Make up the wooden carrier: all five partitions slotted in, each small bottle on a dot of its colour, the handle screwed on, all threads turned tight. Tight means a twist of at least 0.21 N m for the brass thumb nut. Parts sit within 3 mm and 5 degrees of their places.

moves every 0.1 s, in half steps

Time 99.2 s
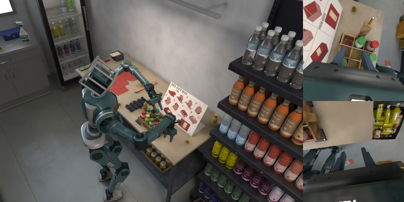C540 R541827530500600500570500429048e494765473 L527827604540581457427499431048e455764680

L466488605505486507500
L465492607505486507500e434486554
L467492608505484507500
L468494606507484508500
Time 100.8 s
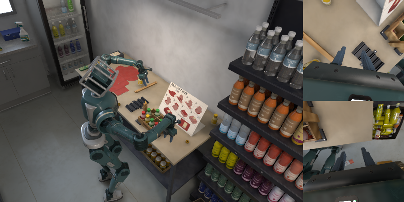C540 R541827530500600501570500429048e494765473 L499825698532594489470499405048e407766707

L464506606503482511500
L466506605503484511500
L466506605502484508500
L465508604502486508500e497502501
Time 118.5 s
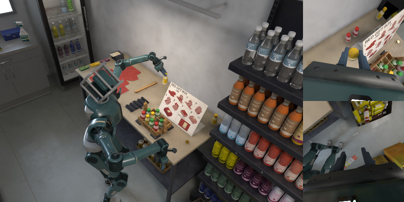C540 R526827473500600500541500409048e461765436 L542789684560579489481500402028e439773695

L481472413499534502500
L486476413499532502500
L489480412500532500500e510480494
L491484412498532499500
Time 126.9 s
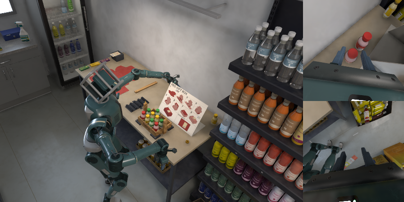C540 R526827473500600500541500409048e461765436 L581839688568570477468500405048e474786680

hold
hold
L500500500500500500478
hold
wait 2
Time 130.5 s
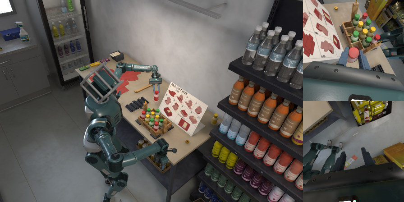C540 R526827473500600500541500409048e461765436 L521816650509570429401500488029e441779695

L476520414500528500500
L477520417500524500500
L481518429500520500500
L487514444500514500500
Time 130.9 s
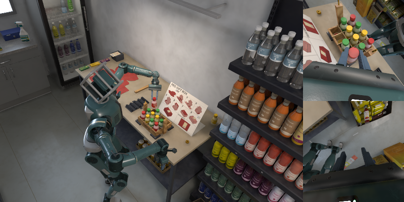C540 R526827473500600500541500409048e461765436 L516821633496570429400500506029e446779694

L493508468
L497502489
hold
hold
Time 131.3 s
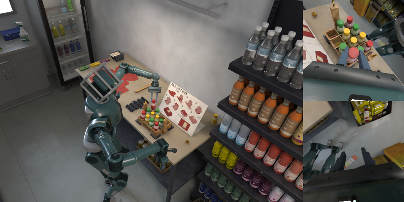C540 R526827473500600500541500409048e461765436 L515822629494570429400500509029e448779693

L502510501
L503520499
L501526498
L500530500
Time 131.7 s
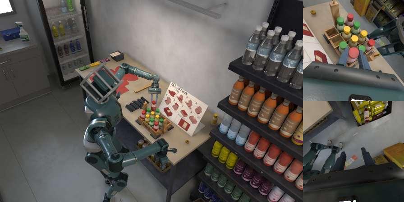C540 R526827473500600500541500409048e461765436 L515825629494570429400500509029e448780693

L499542502
L500554500
L500558500
L500552500
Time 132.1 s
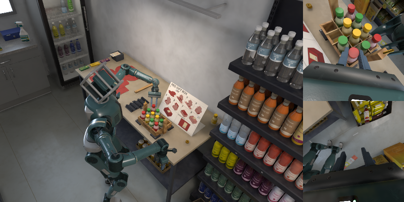C540 R526827473500600500541500409048e461765436 L515837629494570429400500509029e450782693

L499532502
L499512502
hold
hold
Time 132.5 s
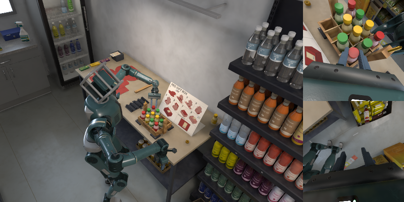C540 R526827473500600500541500409048e461765436 L515839629494570428400500509029e450783693

L500504500500500500513
hold
hold
hold
L500494500
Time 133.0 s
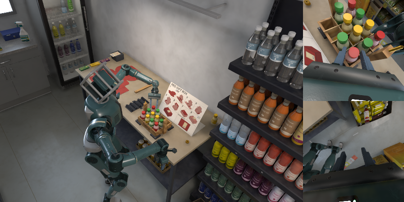C540 R526827473500600500541500409048e461765436 L515840629494570428400500509042e450783693

Re502500501 L500476500e497488501
L500452500500500500506
L500430500
L500420500
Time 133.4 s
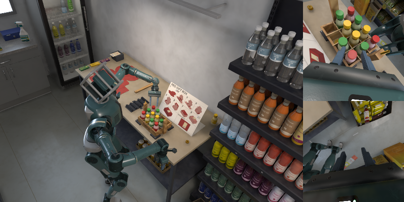C540 R526827473500600500541500409048e461765436 L515831629494570429400500509048e449781693

L500430500
L500448500
L500472500
hold
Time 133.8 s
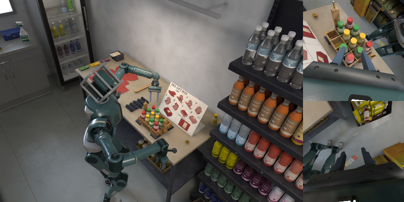C540 R526827473500600500541500409048e461765436 L515820629494570429400500509048e448779693

hold
hold
B499501496
B497503486
B494506470
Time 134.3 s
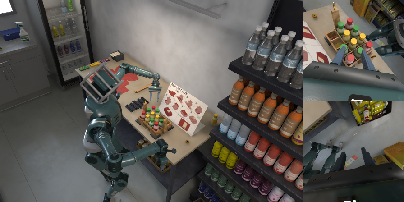C540 R524827472500600500540500408048e459765436 L516820628492570429401500511048e449779693

B491509454
B488512442
B486514433
B486515429
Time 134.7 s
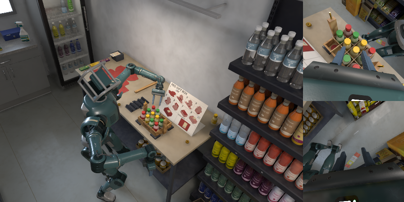C540 R504827460500600500525500403048e434765435 L520820616481570431404500526048e465779691

B486515427
B487514431
B488513438
B490511450
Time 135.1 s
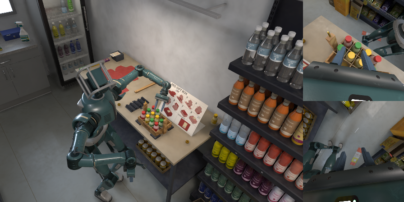C540 R476827450500600500504500400048e402765440 L524820599468570436411500545048e485779684

B493507464
B496504479
hold
hold
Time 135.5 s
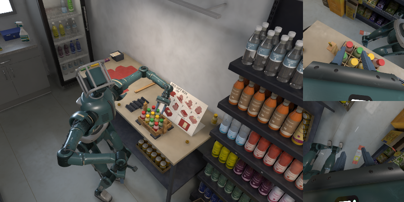C540 R466827448501600500497500400048e391765444 L524820593463570439414500552048e492779680

hold
hold
hold
hold
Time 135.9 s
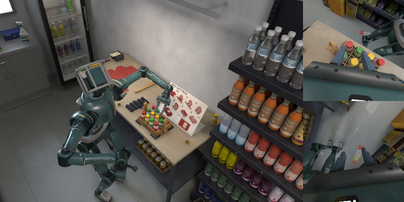C540 R466827448500600500497500400048e392765443 L524820593463570438414500551048e491779681

L513482514500496500500
L526464531500490500500
L538450545500484500500
L544448551500482500500
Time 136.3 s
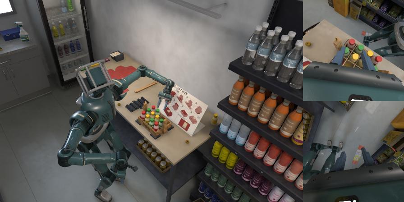C540 R466827449500600500497500400048e392765443 L530812600468570436410500544048e489778682

L548444553500480500500
L548446553500476500500
L549446554500474500500
L549448554500472500500
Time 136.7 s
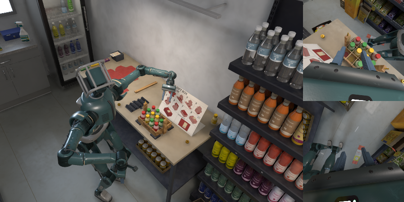C540 R466827449500600500497500400048e392765444 L539802610478570432405500530048e487778684

L551450555500472500500
L554454555500470500500
L554458555500470500500
L556462556500470500500
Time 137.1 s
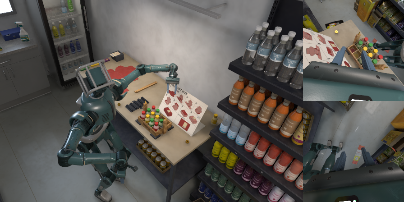C540 R466827448500600500497500400048e392765443 L552791623495569428400500506048e486777685

L556466556500470500500
L556470556501470498500
L556476556501470498500e507484492
L557482557500470500500e508482491
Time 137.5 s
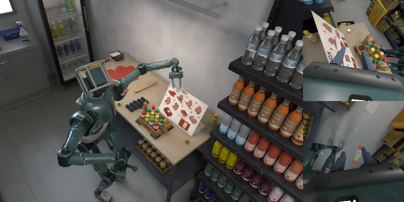C540 R466827449500600500497500400048e392765444 L564785635511569429401500485048e488774683

L558488559500470500500
L558498559502470501500
L557508561500468500500
L557516561501468498500
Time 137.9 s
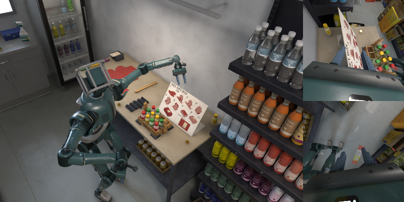C540 R466827448500600500497500400048e392765444 L576785648526569433407500463048e490772681

L552530562501470498500
L548542560500470500500
L543556557500470500500
L539566553501470498500
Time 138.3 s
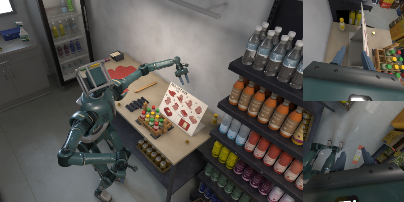C540 R466827448500600500497500400048e392765444 L586795660540569440417500444048e492773679

L533572547501472498500
L529576542500472500500
L524580537500474500500
L520584533502476501500
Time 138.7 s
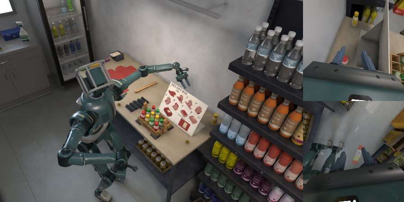C540 R466827448500600500497500400048e392765444 L592811668551569449429500429048e491778681

L517586526500480500500
L516584521500482500500
L512574516501488498500
L508558510
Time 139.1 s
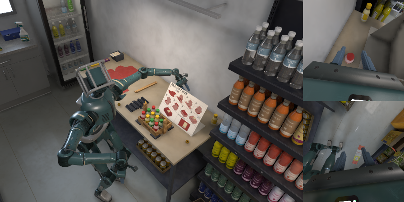C540 R466827449500600500497500400048e392765444 L595828672556569455438500422048e490783682

L504532505500498500500
L502510501
hold
hold
L497522501
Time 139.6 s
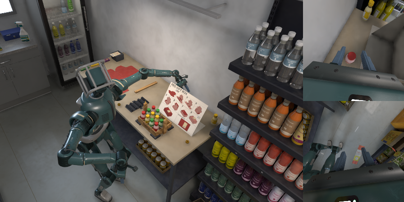C540 R466827448500600500497500400048e392765444 L595830673557569455438500422048e491784681

L497546501
L497554501e507508495
L500546500
L500526500
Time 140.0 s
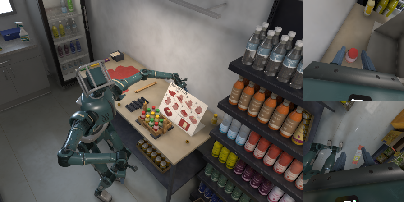C540 R466827449500600500497500400048e392765444 L595840673557569455438500421048e492786680

hold
L500500500
L500500500500500500478
hold
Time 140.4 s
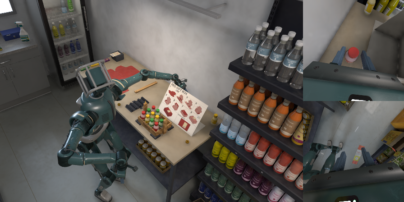C540 R466827448500600500497500400048e392765444 L595841673557569455438500422046e493786680

hold
hold
hold
hold
L500500500500500500497
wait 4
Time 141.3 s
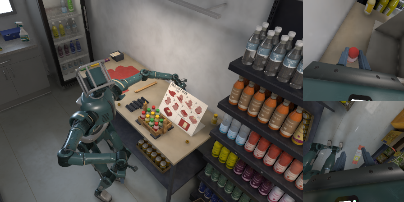C540 R466827448500600500497500400048e392765443 L595841673557569455438500422029e492786680

L500470500
L500440500
L496414500500500500500
L491408499
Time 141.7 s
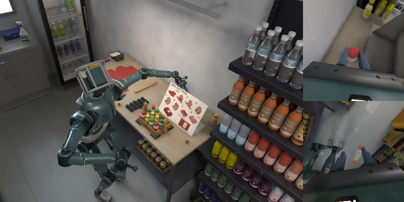C540 R466827448500600500497500400048e392765444 L594831673556570456438500422029e491783682

L488406500
L488406497
L486406496
L485406494
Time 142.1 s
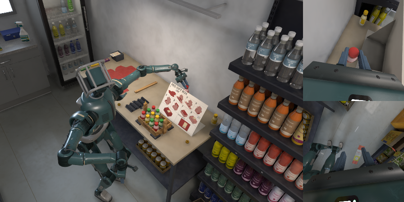C540 R466827449500600500497500400048e392765444 L592811673556570456438500422029e487779684

L484408491
L484408488
L483408481500504500500
L486408473500508500500
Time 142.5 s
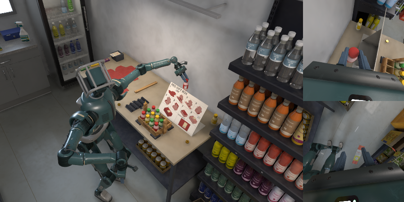C540 R466827449500600500497500400048e392765443 L588792670556570455437501422029e486776685

L488412465498512499500
L486418457498516499500e518462481
L483426446500518500500
L480434435500520500500
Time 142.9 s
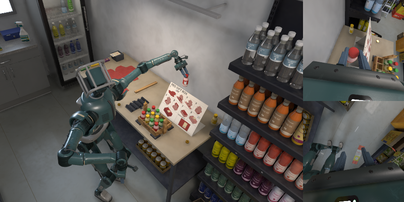C540 R466827449500600500497500400048e392765443 L585774662551570449429500429029e490769681

L473452424500522500500
L468470416500524500500
L460488414500524500500
L458504413500526500500
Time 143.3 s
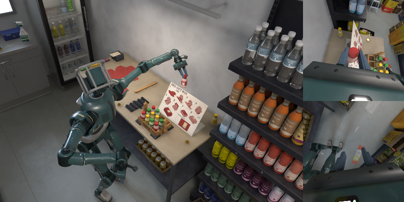C540 R466827449500600500497500400048e392765444 L578767645542570442419500442029e490767680

L455520418498526499500
L454532420497526501500
L453542426499528502500
L455546430500528500500
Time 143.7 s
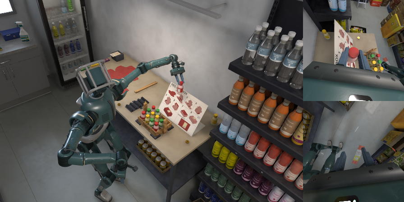C540 R466827449500600500497500400048e392765444 L568773628530570435409500459029e489771682

L455554434500528500500
L456558440500528500500
L456564444500526500500
L459568448500526500500
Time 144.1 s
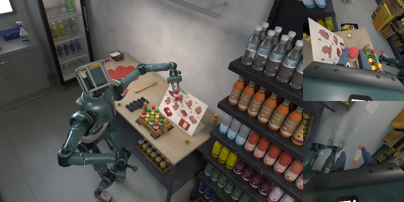C540 R466827448500600500497500400048e392765444 L559786615517570430403501477029e487775684

L460572454499526502500
L461576456499524502500
L463578460500522500500e497506501
L465576461500520500500
